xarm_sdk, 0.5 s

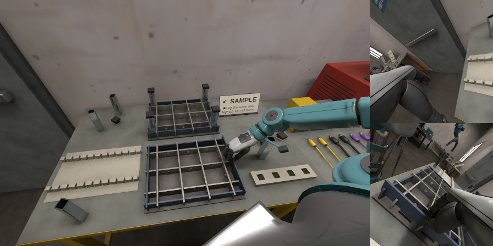R 314 -388 63, 2 7 -100, 39 92 7, 0, tips 16 39 124, 21 53 125, 4 54 125. L 460 316 226, 0 0 -100, -86 -50 0, 96, tips 15 13 123, 21 -105 124, 4 -106 126. Base. Head -31 44. Camera 111 -42 607, 62 -37 -70, -51 -86 0
right.set_servo_cartesian([313.8, -388.4, 62.5, 175.7, -0.3, 157.1])
right.set_gripper_position(0)
right.move_thumb(15.9, 39.1, 124.2)
right.move_index(21.0, 53.5, 125.2)
right.move_middle(4.1, 54.1, 124.8)
left.set_servo_cartesian([460.2, 316.3, 226.3, 179.8, -0.1, -59.7])
left.set_gripper_position(850)
left.move_thumb(15.2, 12.7, 122.8)
left.move_index(20.9, -105.3, 124.3)
left.move_middle(4.3, -106.2, 125.7)
base.move(0.0, 0.0, 0.0)
head.move(-30.7, 44.1)

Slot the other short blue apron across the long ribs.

right.set_servo_cartesian([313.7, -388.4, 65.4, 175.7, -0.3, 157.1])
right.set_gripper_position(4)
right.move_thumb(15.8, 38.5, 124.7)
right.move_index(21.1, 53.6, 125.3)
right.move_middle(4.1, 54.2, 124.9)
left.set_servo_cartesian([456.9, 305.0, 230.8, 180.1, 0.0, -58.4])
left.move_thumb(15.2, 7.2, 124.3)
left.move_index(20.9, -100.3, 125.3)
left.move_middle(4.3, -100.7, 125.7)
base.move(-0.1, -0.1, 0.0)
head.move(-30.6, 44.1)
